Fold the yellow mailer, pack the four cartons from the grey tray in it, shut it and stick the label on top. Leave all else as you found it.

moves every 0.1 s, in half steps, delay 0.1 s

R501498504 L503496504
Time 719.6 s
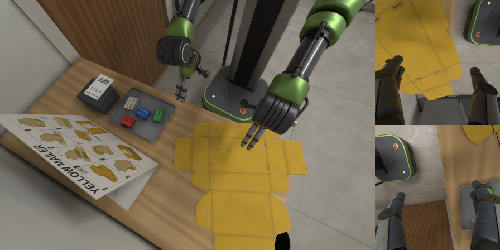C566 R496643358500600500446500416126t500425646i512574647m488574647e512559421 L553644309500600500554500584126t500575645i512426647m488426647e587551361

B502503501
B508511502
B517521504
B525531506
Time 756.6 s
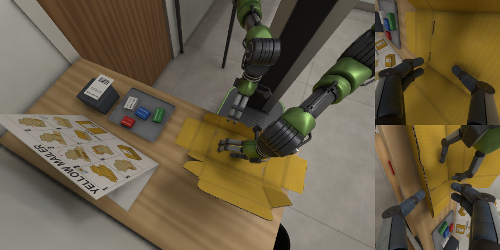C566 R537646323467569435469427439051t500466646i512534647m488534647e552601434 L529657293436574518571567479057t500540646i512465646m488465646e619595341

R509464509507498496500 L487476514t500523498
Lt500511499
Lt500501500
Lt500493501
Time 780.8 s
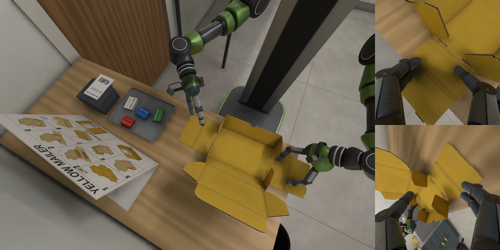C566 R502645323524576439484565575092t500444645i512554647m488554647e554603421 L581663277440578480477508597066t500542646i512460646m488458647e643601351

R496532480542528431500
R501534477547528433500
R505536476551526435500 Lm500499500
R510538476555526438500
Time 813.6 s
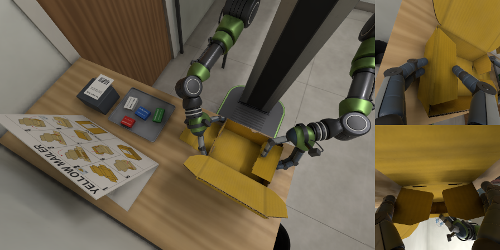C566 R521663306561574470544500590126t500409635i512587638m488589637e543601407 L567654284440565453421459545050t500538645i512473646m488468647e653602376

Rt500513507i500490505m500490506 L496506505489500481500t500498500m500502499
Rt500526511i500481508m500480509 Lt500497500i500502500
Rt500536512i500473509m500472511 Lt500498500
Rt500529510i500480507m500475510 L500506500499500498500t500499500i500501500m500501500
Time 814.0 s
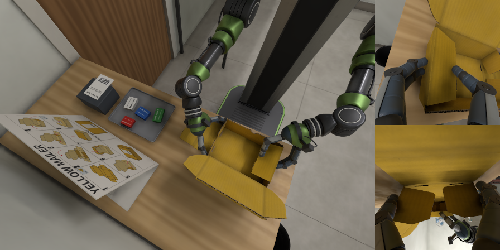C566 R521662305561573470545500589126t500418640i512575644m488584639e543601407 L566655284447567449417470547049t500537645i512473646m488468646e654602376

Rt500533511i500477507m500468512 L500506500i500501500
Rt500523509i500490503m500472511 Lt500500501m500501500
Rt500515508i500498502m500478510 Lm500502500
Rt500511505i500506499m500480508
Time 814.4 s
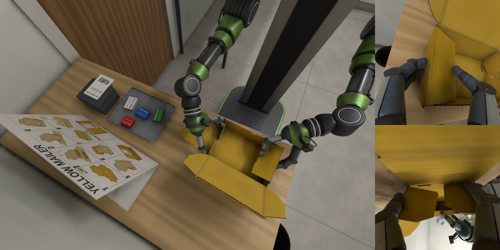C566 R520662305560574469545500589126t500423643i512560650m488584641e543601407 L566655284447567448417471547050t500537645i512473647m488467646e654602376

Rt500508504i500510498m500483508 L500506500501502502500
R508508502498496501500t500508503i500511497m500484507 L503502498508504510500
R508508502497496502500t500507503i500505498 L508496498513504520500
R508510502496498505500 L510492494518504529500t500499500
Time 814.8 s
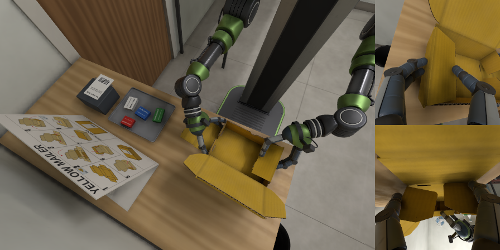C566 R520662306560573469545501589126t500420643i512569648m488584641e543601407 L567655284444567451418467548051t500538646i512473647m488467646e654602376

R505510502496498505500t500506503m500487506 L510488494518502533500t500497500i500502500m500503500
R504512503494500506500i500501500m500488505 L510488494518502533500t500496499i500503499
R503514501493500504500m500489505 L509490495517500531500t500496499m500505499
Rt500503501 L506492494512500521500
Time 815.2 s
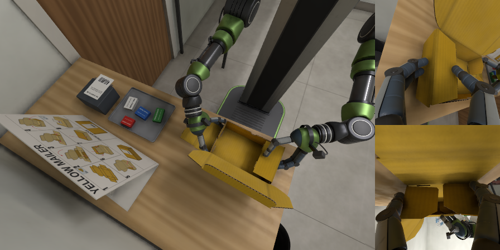C566 R520662305560574468545503589126t500424645i512570647m488583642e543601408 L568653284431560459428447544049t500536645i512475646m488466647e652602374

R504514503494498506500i500501500 Lt500499500i500501500m500505499
L500498500m500504500
Lt500501500m500503500
Li500499500
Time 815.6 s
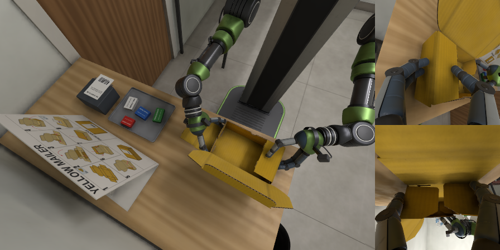C566 R520662305560574468545502589126t500425645i512570647m488584642e543601407 L569652283427557461431440541047t500536645i512476646m488467647e651602373

hold
hold
hold
Rt500507501m500506497 Lm500502500
Rt500508500m500514491
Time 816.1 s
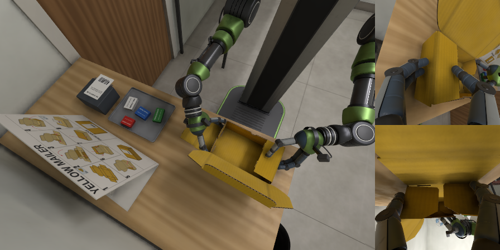C566 R520662305560574468545502589126t500425645i512570647m488584642e543601407 L569652283427557461431440542049t500537645i512475646m488467647e651602373

Rt500507500m500520486
Rt500503500i500498501m500516487
R505512509493498504500m500504496
R505512509t500503501i500498501m500493505
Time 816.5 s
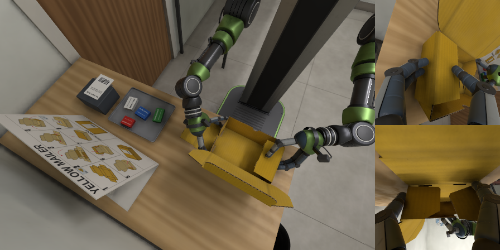C566 R520662305559574468545502589126t500429644i512573646m488602629e543601407 L569652283427557461431440541049t500537645i512475646m488467647e651602373

Rm500490508
hold
hold
Rm500488509
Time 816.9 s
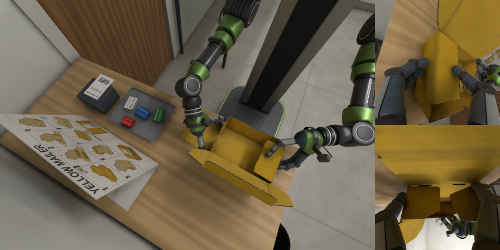C566 R520662305560574468545502589126t500429644i512572646m488597633e543601407 L569652283427557461431440541049t500537645i512475646m488467647e651602373

Rm500483511
hold
Rm500487508
Rt500504501m499492505
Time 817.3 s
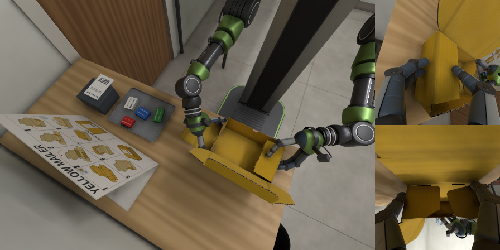C566 R520662305560573468545502589126t500429644i512571647m488592638e543601407 L569652283427557461431440542049t500537645i512475646m488467647e651602373

Rm499494504
hold
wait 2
Rm500489506
Rm500488506
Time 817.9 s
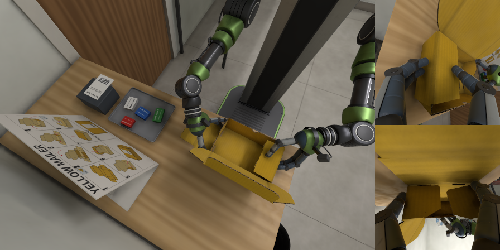C566 R520662305560573468545502589126t500430644i512572646m488592637e543601407 L569652283427557461431440541049t500537645i512475646m488467647e651602373

Rm500489506
Rm500491505
Rm500493504
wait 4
L494506501491500484500
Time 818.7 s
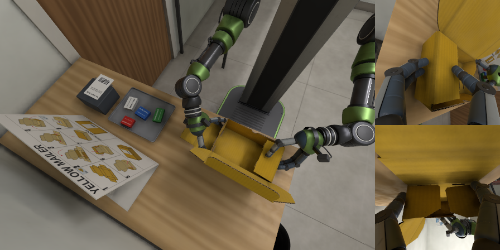C566 R520662305560573468545502589126t500430644i512571647m488589639e543601407 L569652283427557461431440541049t500537645i512475646m488467647e651602373

L489512501482500467500
L486516503473500456500
L487514505473500456500i500500501m500502500
L491508505481500470500m500501500
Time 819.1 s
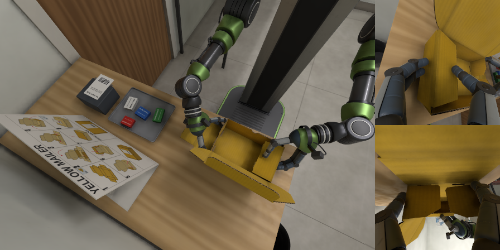C566 R520662305560573468545502589126t500430644i512571647m488589639e543601407 L568654283437564456423456546048t500537645i512475646m488468647e652602374

hold
hold
L501502502499500498500
hold
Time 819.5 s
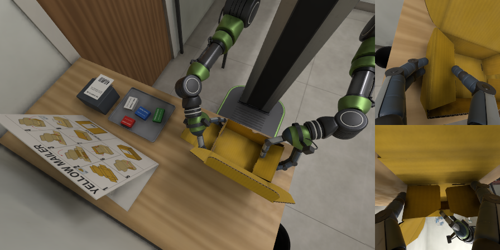C566 R520662305560573468545502589126t500430644i512571647m488589639e543601407 L567655283446568450418471549048t500537645i512474647m488469647e653602375

hold
hold
L496510505493500488500t500497500i500502499m500503499
L492518507484500475500t500495500i500504499m500504499
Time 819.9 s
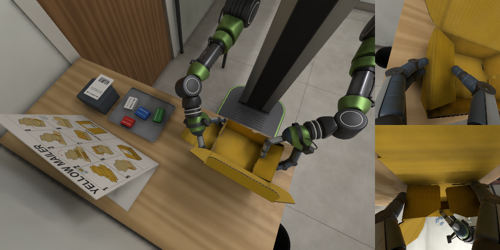C566 R520662305560573468545502589126t500430644i512571647m488589639e543601407 L567656283446568450418471549048t500537645i512474647m488469647e653602375

L496520505481500470500t500494500i500505499m500505499
L503520501480500472500t500495500i500507499m500505500
L507518496482502476500t500495499i500509498m500506499
L510516494484502479500t500494499i500510498m500506499
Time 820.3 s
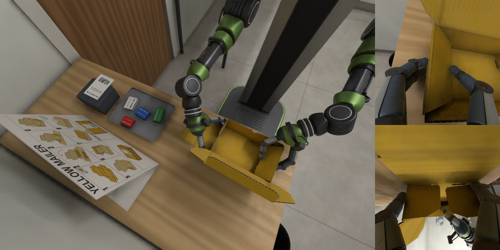C566 R520662305560573468545502589126t500430644i512571647m488589639e543601407 L567659283457570443415489551041t500532645i512475646m488472646e655602375

L509510495490500485500t500493499i500509498m500506499
Lt500493499i500508499m500506499
Lt500492499i500507499m500506499
Lt500490498i500507499m500506499
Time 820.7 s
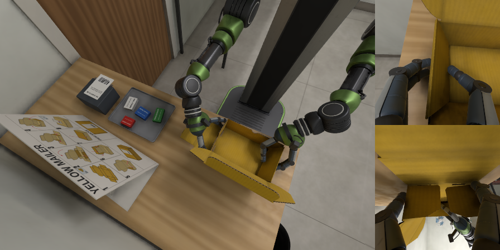C566 R520662305560573468545502589126t500430644i512571647m488589639e543601407 L568661282463569438415502552030t500528644i512482645m488479645e655602375

Lt500489498i500509498m500505499
Lt500488497i500510497m500505499
L500500500t500488497i500511497m500506499
Lt500487496i500512496m500507498
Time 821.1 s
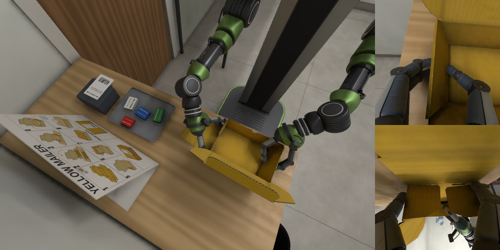C566 R520662305560573468545502589126t500430644i512571647m488589639e543601407 L568661282464569438414502552026t500526644i512483646m488483645e655602375

Lt500486496i500513496m500508498
Lt500485496i500513496m500508498
Lt500485495i500514496m500509497
Lt500485495i500515496m500510497
